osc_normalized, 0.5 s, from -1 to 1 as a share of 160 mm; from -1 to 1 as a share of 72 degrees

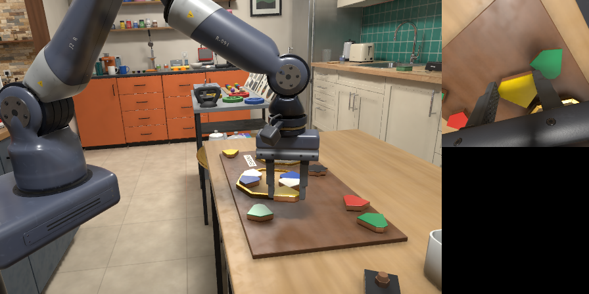R 213 -498 72, 0 0 -100, -25 97 0, 48. Base. Camera -330 -664 348, 83 47 -30, 48 -88 -5

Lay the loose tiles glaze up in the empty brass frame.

[0.240, 0.223, -0.002, -0.002, 0.003, 0.501, 0.31, 0.000, 0.000, 0.000]
